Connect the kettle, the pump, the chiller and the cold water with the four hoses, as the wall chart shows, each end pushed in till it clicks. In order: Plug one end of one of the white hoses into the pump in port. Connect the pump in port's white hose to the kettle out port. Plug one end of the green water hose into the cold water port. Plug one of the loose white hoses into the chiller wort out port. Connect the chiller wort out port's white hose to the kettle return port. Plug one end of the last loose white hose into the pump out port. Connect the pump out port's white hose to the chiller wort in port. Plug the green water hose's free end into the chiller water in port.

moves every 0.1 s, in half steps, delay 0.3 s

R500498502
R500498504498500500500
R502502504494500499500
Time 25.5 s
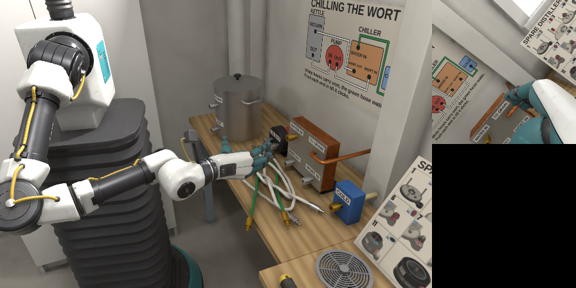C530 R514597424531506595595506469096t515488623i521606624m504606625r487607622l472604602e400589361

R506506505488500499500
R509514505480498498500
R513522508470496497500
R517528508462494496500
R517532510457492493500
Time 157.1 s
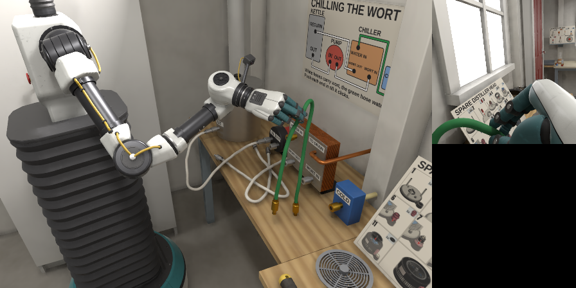C530 R549586433581559506536459416005t517532626i526552626m507552627r490543555l478542551e436602415

R479546533503478509500t502535486i493482493m497484491
R476542535502478510500t501528490i494486494m498487493
R476536537502478512500t500525492i496487495m498489494
R474532535500480514500
R474530537500480514500
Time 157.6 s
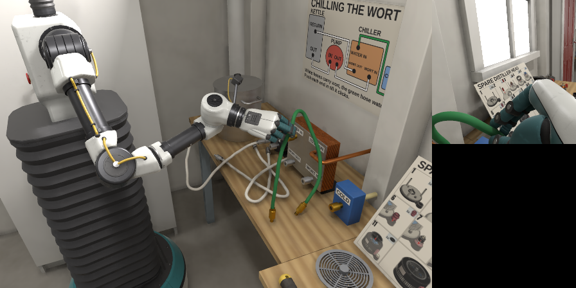C530 R545601441575561524554463424005t517531626i525553626m507551627r490543555l478542551e427603410

R474530535500480514500
R476530535498480514500
R476530535498480514500
R476528535498480514500
R476530535496480514500
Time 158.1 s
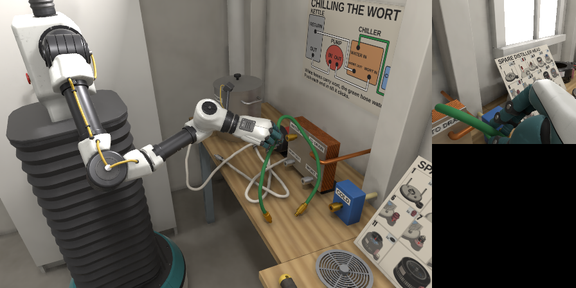C530 R537611452560571538573472438006t517531626i526551626m505552627r490543555l478542551e423604409

R478532535496478512500
R478532535497478510500
R480534535495478509500t500527491i494487495
R482534536495478507500t500526492
R484534536495478505500t500527491
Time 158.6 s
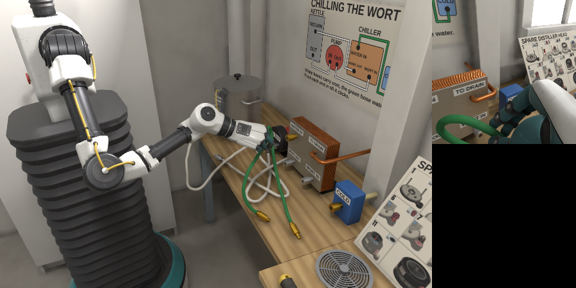C530 R531619460545577545585478452006t517531626i526552626m505552627r490543555l478542551e420607411

R485536534495478505500i496485494m500488493
R487538534495478505500t500525492i496486495m500489494
R487538532495476503500t500527490i495486494m500488493
R489538533496476501500t500527491
R489540533496476501500t501530488i494484493m501486492
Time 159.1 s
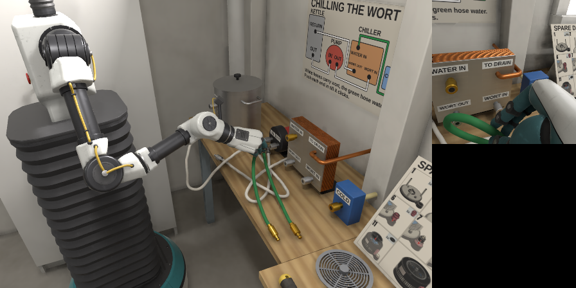C530 R527630469531582549594482471006t517531626i526552626m505552627r490543555l478542551e417611417

R491540535496476499500t500524492i496486495m501488494
R491540533496476499500t501527490i497483493m503487493
R491540533494476499500t502531488i497480492m504486492
R491538533496478499500t502535485i493481492m500483490
R489540533496478499500t500534486i491484493m496483490
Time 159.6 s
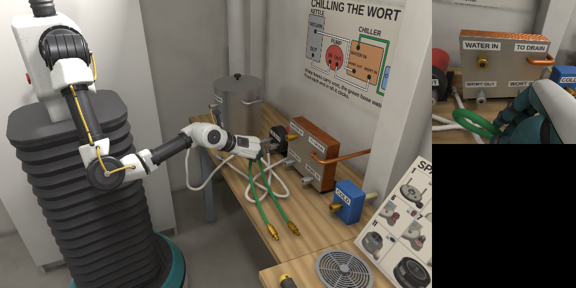C530 R523641478519584551598482493006t516532626i524554627m502552627r490543555l478542551e416614424

R489542533496476499500t500531489i492487495m500485492
R491540535496476499500t500532488i493484494
R491540533496478499500t500529489i494485494m500488493
R490536529496480499500t500527490i496485494m503489494
R490530525496482497500t500525492i497486495m504490495
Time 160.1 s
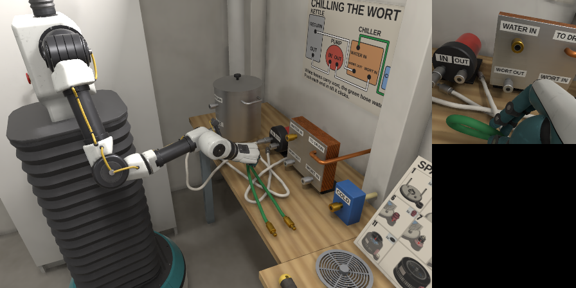C530 R521653486509586550597482515005t517531626i525552626m503551626r490543555l478542551e418617431

R496516516498488498500
R499502508
R498498502i494488495
hold
hold
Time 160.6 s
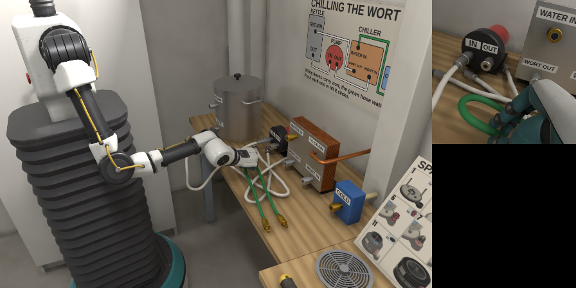C530 R519661492502587549594481529006t518531626i527551626m508551626r490543555l478542551e420617435

hold
hold
R497500506496496497500
R497504508494490497500
R497506510495488495500
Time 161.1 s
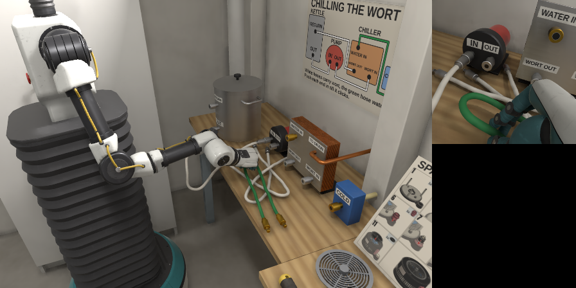C530 R519661492502587549594481529006t518530626i527551626m509550626r490543555l478542551e419618435

R497506510495488495500
R494506511495488495500
R495506509495488493500
R495506509495488493500
R497506510497488493500
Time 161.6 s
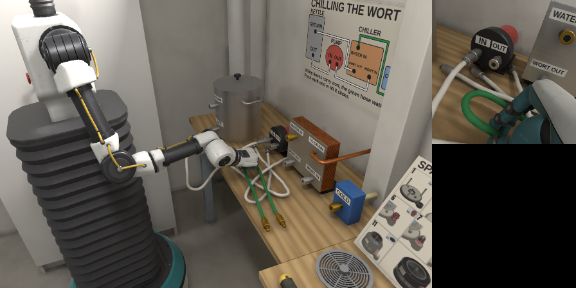C530 R518663493501589545590479538005t518530626i527552626m508550626r490543555l478542551e420618437

R497506510497488495500
R495506509497490495500
R495502507497494495500
R497498504
hold
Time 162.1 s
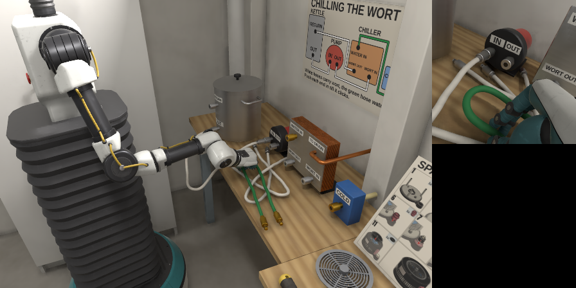C530 R517666495501591542584476549005t518530626i527552626m508550626r490543555l478542551e421618438

hold
Rt499524492i495490496m497493495r500500501l500500501
Rt498512496i498501500m498503498r500499502l500500503
Rt497499498i498512500m500515500r500498505l501498506
Rt497494498i499516500m499517500r500498506l501498507
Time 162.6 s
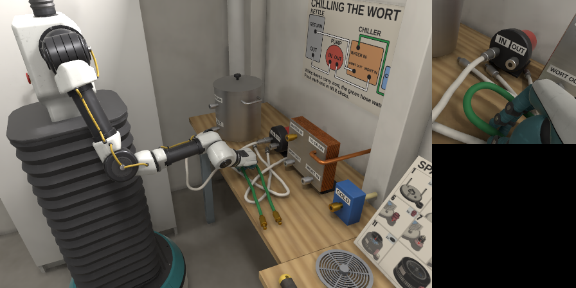C530 R517666496502591541583476550005t518530626i527552626m508550626r490543555l478542551e421618439

Rt497492499i499516499m499516501
Ri499510498m499507500l501499503
Rt500498500i499503499r500500502l500500501
Rr500500502l500500501
R499484494t500501500r500500502
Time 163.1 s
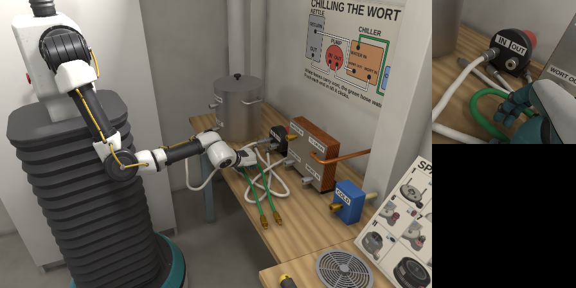C530 R517666496502591541583476550029t515525624i524569626m506569626r490541562l479540558e421618439

R499462482500502500500r500500502
R499448469497508495500
R498446461491516491500
R498450459488522488500
R500456462488524486500
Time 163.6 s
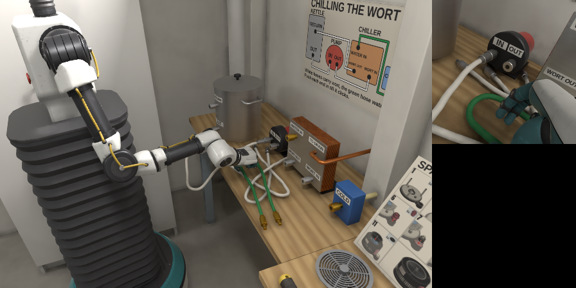C530 R517661493503591541583475549030t515524624i523570625m506569625r490540565l478539559e420617434

R501462468490524486500
R500468474492520489500
R499478482493514493500
hold
R500498500
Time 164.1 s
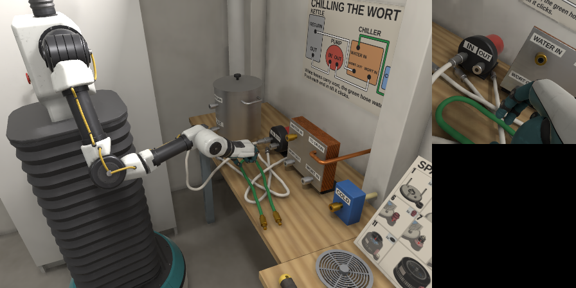C530 R518650483520593530589470535030t515524624i523570625m506569625r490540566l478539560e413617429

hold
hold
hold
hold
R500500502
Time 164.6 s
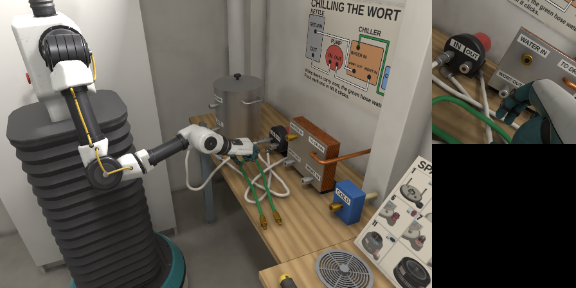C530 R518648481523594527590469532030t515524624i523570625m506569625r490540566l478539560e412617429

hold
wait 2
B499499500
B498497502
R498496502 B496493506
B494489510
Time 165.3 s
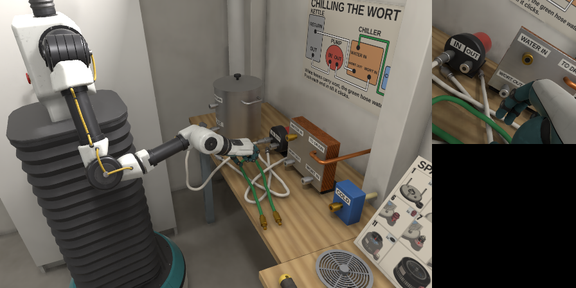C530 R518649481523594527590469532030t515524624i523570625m506569625r490540566l478539560e412617429

B492486513
B490482516
B488479518
B486475521
B485473524
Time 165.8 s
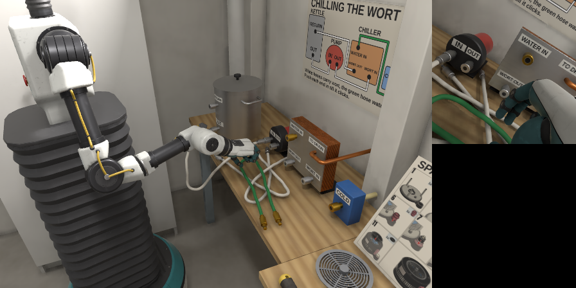C530 R519649479522594527588469535030t515524624i523570625m506569625r490540566l478539560e415617423

B483470526
B482467528
B481465530
B480463532
B478461534
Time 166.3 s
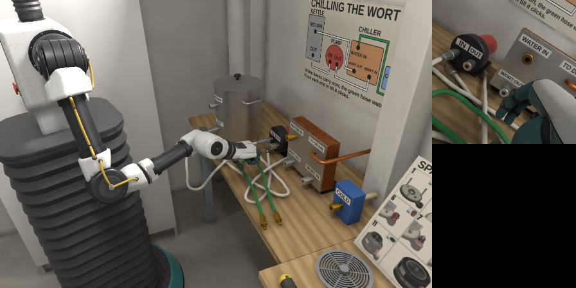C530 R520649475520594529585469543030t515524624i523570625m506569625r490540566l478539560e421617410

B478460534
B478459535
B477459536
B477459536
B477458536
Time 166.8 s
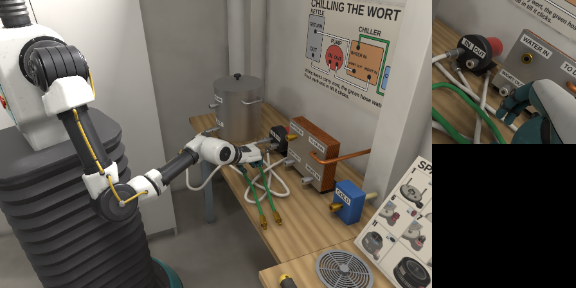C530 R521648470516594532579469553030t515524624i523570625m506569625r490540566l478539560e432617393

B478459535
B478460535
B479461534
B479462533
B480464531
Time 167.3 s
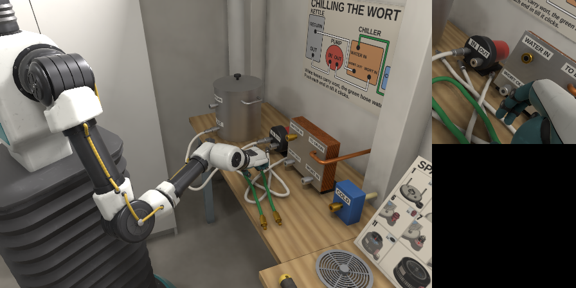C530 R524649465512594533571469563030t515524624i523570625m506569625r490540566l478539560e445617377

B481467529
B483468528
B484471525
B485474523
B487477520
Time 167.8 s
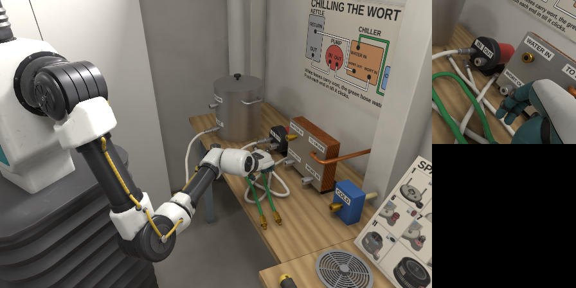C530 R527648460508594535563469571030t515524624i523570625m506569625r490540566l478539560e458617364

B489480517
B491484514
B493488511
B495491508
B497494505
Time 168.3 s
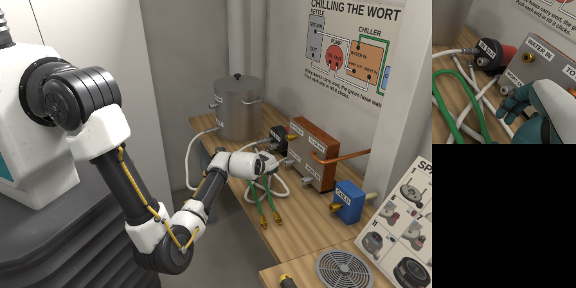C530 R529649458505594535558469575030t515524624i523570625m506569625r490540566l478539560e468617357

hold
hold
hold
hold
hold
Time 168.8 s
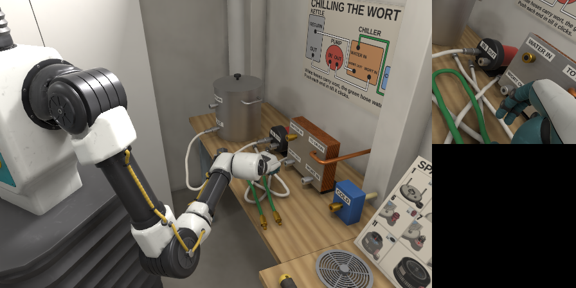C530 R530649458505594535557469576030t515524624i523570625m506569625r490540566l478539560e470617356

R500500492492500506500t500501500i500499500m500499500
R498500482484502512500t500504499m500498499
R497502470478508512500t500500501i500501500m500499500
R498506460475514512500t500500501i500499500
R496508453476522508500t500499500
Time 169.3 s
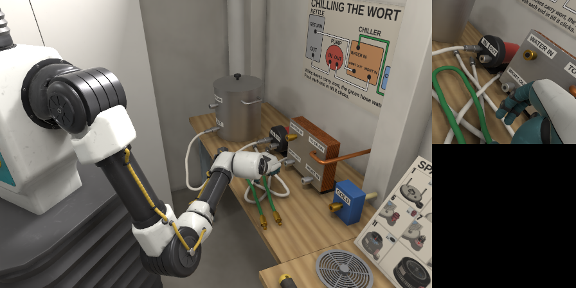C530 R529649455500596528559478577027t515526624i523569625m506568625r490540566l478539560e472617356

R494508451479528500500
R491508454484530494500
R492508455487532491500
R494508459485534489500
R493506464485534489500
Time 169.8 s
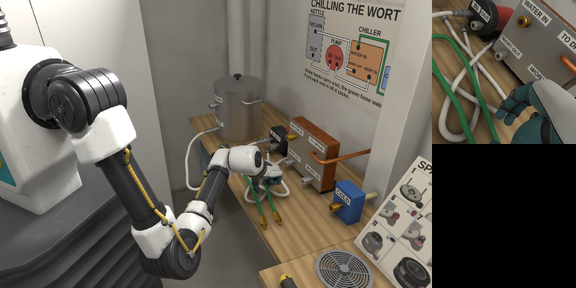C530 R529652443501599511574492566027t515526624i523568625m506568625r490540566l478539560e468618354

R494506468485534492500
R496508469484534494500
R497506473484534494500
R496504475484532496500
R496502478484530496500
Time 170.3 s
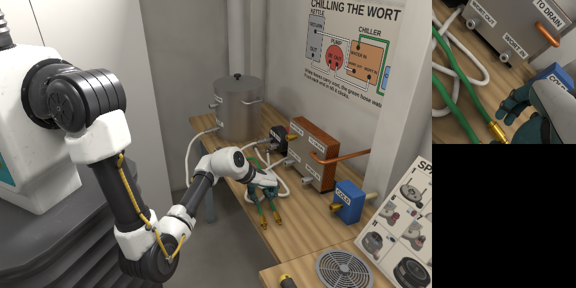C530 R528655432510599495592493539028t515525624i523568625m506568625r490540566l478539560e457621357

R496504480484528499500
R498502485487524499500
R498502487490518499500
hold
hold
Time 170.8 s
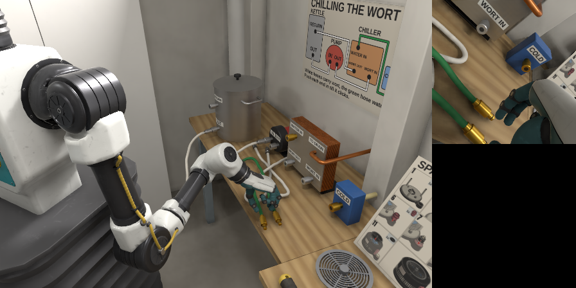C530 R527656426509598482598494517028t515525624i523568625m506568625r490540566l478539560e453622365

hold
R498520514494506500500
R498542526489510501500
R498550526489508501500
R499548516493506499500
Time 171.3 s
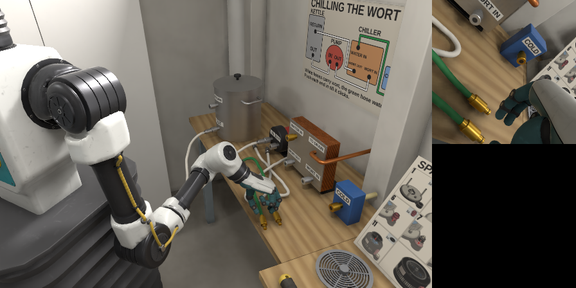C530 R527658426508597478599495512028t515525624i523568625m506568625r490540566l478539560e453622369

R500540503
R501530496499500499500
R500516494
hold
hold
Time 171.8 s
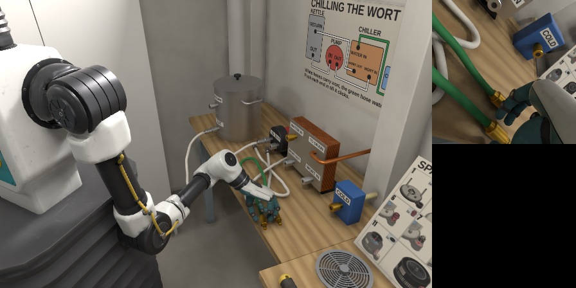C530 R528670428507596471600495507028t515525624i523568625m506568625r490540566l478539560e452622375

Rt500504500i500496500m500495500
hold
R499498499t500504500i500495500m500495500
Rt500503500i500495500m500495500
Rt500503500i500495500m500495500
Rt500499500i500495500m500499499
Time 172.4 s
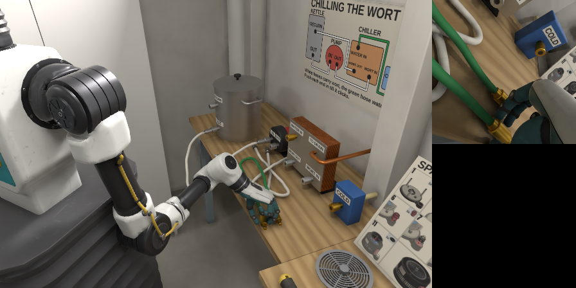C530 R528670428507596472600495508021t515529624i523565625m506564626r490540566l478539560e452622375

Ri500494500m500500499
Rt500502499i500499499m500498499
Rt501513497i499495498m500493498r500500499l500500499
Rt502523493i498491496m500489496r500500497l501500497
Rt503528490i498487495m499487494
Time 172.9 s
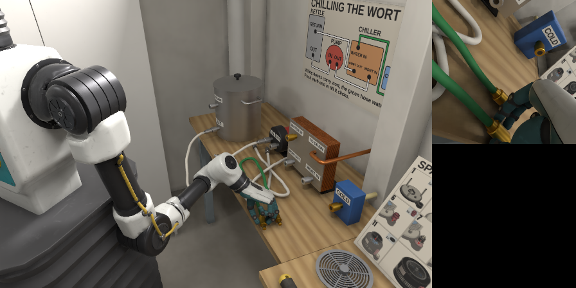C530 R528670428507596472600495508018t515528624i524560626m506562625r490540566l478539560e452622375

Rt502526490m499487494r500500497
R499494501r500500497l501500498
R499472504l500500498
R499448507500496500500t502522492i498489496m499488495r500500497l500500498
R499444507499486499500t501517494i499491497m499490496l500500498
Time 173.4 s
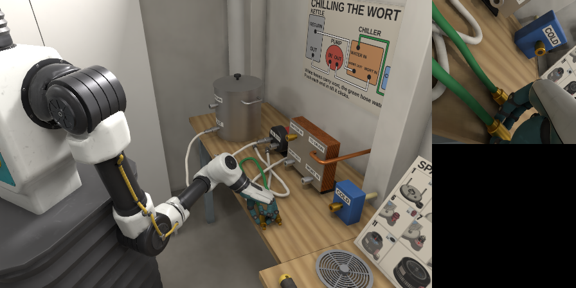C530 R528670428507596471600495508014t515532624i523560625m506560625r490540562l479539557e452622375

R499460504497478500500r500501497l500501498
R500476503497474500500t501518494l500501498
R502486504497472500500l500501498
R500490503496472499500r499501499
R500490503499472499500
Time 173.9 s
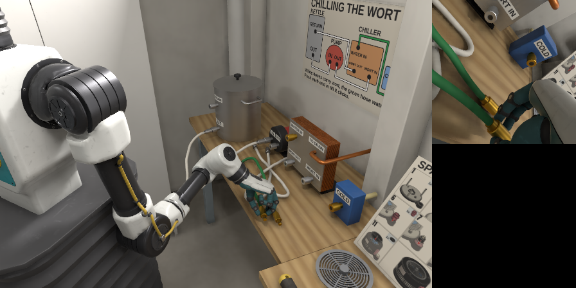C530 R528661429510595471598495519014t515531624i524560625m506560625r490541558l479540553e452623373

R500492503499472499500
R501492501499474499500r500501499l500501499
R503490503497472497500
R501490501497472497500
R500492503499472499500
